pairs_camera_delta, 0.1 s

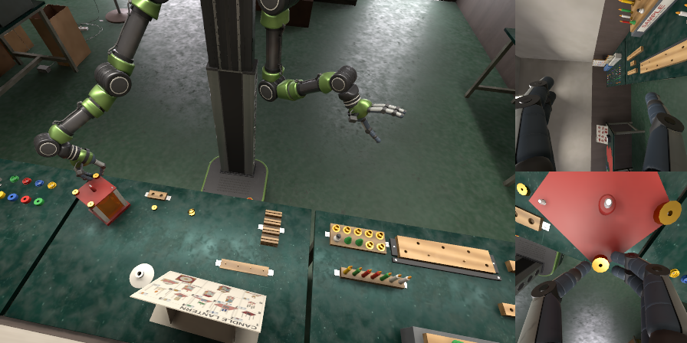R -728 14 1182, -4 59 81, -93 27 -24, 29, tips 0 -23 145, 12 22 147, -12 22 146. L 466 -159 946, 78 59 -22, -14 50 86, 126, tips 0 75 145, 12 -74 147, -12 -74 147. Base. Camera 1176, 3 -58 -81

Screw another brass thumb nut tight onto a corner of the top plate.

R: position x=+1 y=-2 z=+0 rotation rx=+1.9 ry=-21.8 rz=-31.1 grip=-1 thumb thumb_x=+0 thumb_y=+0 thumb_z=+0 index index_x=+0 index_y=+0 index_z=+0 middle middle_x=+0 middle_y=+0 middle_z=+0 | L: position x=+0 y=+0 z=+0 rotation rx=-0.1 ry=-0.1 rz=+0.0 | base forward=+0 left=+0 turn_left=+0.0
